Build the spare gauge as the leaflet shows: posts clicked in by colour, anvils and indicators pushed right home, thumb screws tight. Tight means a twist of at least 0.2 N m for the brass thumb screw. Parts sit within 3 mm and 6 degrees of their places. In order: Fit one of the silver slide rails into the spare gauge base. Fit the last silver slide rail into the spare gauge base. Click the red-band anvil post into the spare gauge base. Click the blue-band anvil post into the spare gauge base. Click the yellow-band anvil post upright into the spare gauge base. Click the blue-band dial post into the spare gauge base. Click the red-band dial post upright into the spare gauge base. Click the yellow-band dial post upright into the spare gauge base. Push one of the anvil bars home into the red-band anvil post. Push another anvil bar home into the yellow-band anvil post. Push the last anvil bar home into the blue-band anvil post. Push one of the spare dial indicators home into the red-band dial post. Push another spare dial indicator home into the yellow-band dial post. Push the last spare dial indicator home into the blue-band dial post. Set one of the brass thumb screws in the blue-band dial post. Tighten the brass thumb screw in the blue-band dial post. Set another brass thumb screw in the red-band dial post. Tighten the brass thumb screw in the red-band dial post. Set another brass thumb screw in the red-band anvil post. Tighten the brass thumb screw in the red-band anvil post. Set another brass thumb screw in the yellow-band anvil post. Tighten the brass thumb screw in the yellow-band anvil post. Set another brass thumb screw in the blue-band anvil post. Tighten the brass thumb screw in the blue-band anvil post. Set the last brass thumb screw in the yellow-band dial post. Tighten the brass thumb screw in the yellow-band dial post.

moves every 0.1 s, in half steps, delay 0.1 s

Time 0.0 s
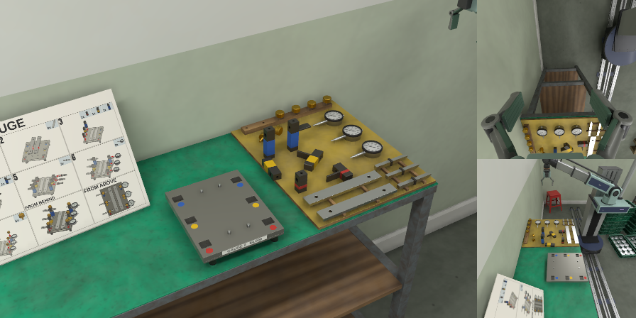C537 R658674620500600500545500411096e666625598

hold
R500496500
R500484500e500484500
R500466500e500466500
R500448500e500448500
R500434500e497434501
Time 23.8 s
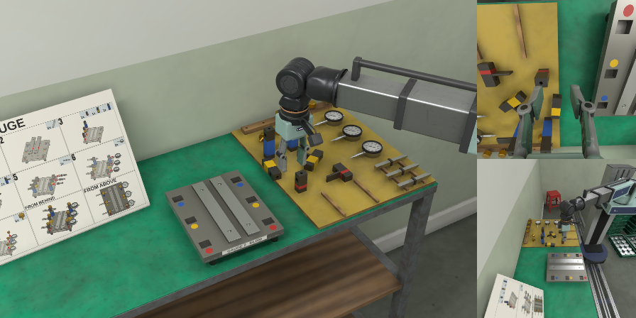C537 R528705518500600500412499453042e548648505

R523528513
R509520504
hold
hold
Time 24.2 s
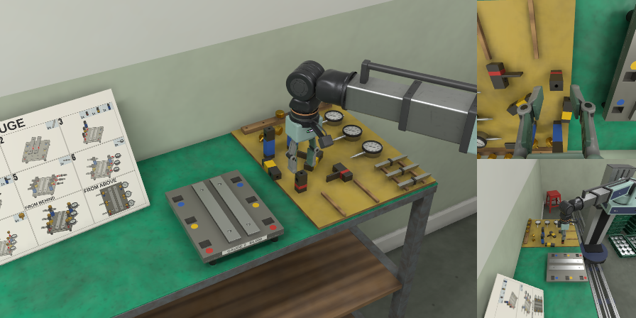C537 R532708520500600500412500453042e553651507

R500502500
hold
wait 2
R500518500
R500538500500502500500
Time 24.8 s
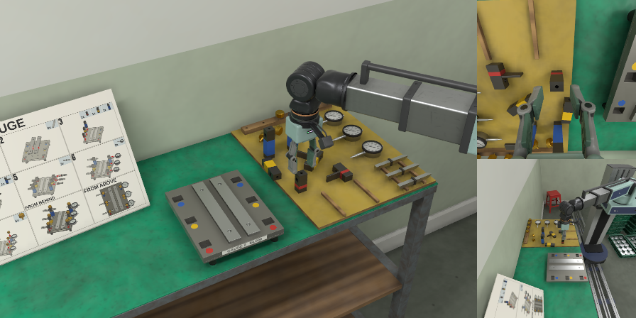C537 R532709520500600500412500453042e553651507

R500554500
R500558500
R500542500
R500524500
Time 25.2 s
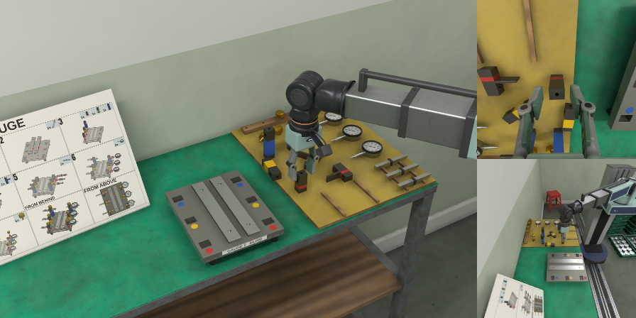C537 R532716520500600500411500454042e553657507

hold
R500502500500500500460
R500500500500500500460
R500500500500500500460
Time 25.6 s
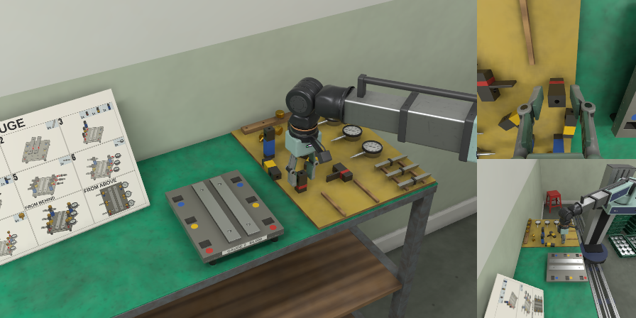C537 R532719520500600500411500454042e553660507

hold
R500500500500500500472
hold
hold
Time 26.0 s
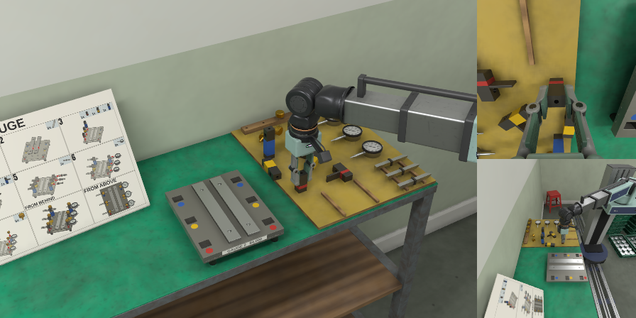C537 R532719520500600500411500454023e553660507

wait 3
R498472499
R493444492
R468422470500502500500
R439418441
R407438414
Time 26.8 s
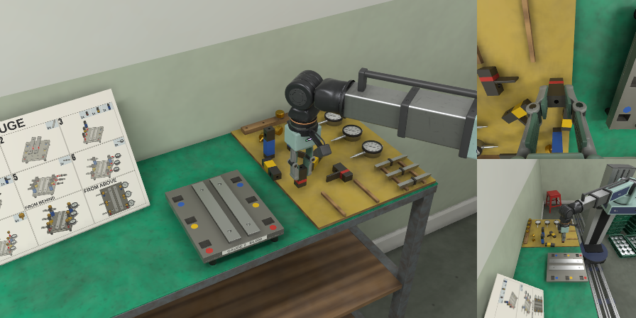C537 R531712519500600500411500454023e552654506

R387460396500502500500
R378482387
R373492383499502502500
R372496380499502502500
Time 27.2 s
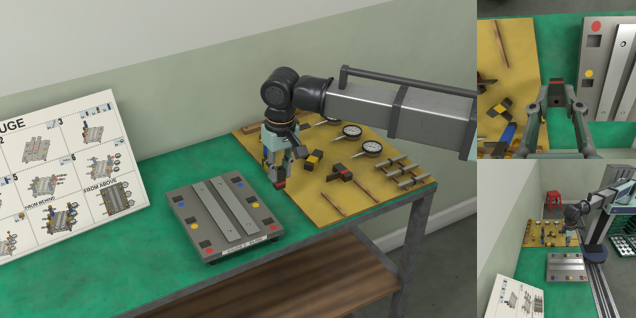C537 R515704504501600500411501455024e537648494

R372498380499502502500
R372498380
R375500384500502500500
R384500393
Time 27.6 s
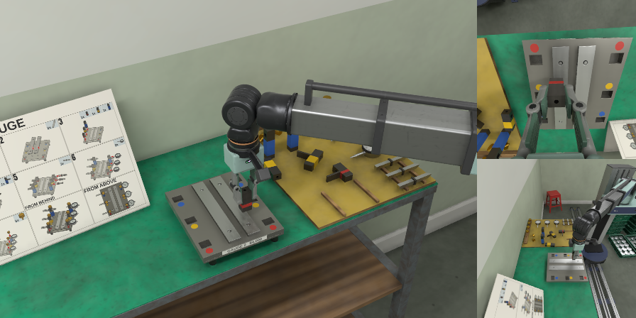C537 R494704485500600500410500456024e518647478

R398502405499502502500
R428512432497502501500
R455524458
R479526479
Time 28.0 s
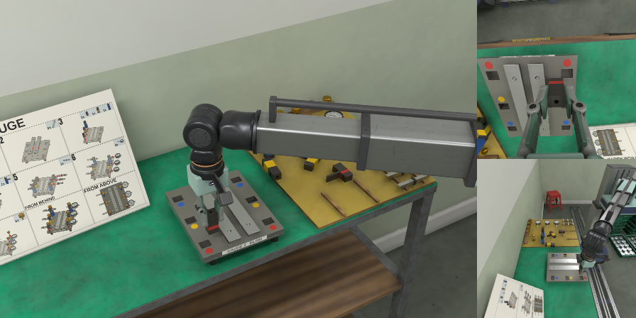C537 R477704469500600500410500457024e502648465

R491520491
hold
hold
hold
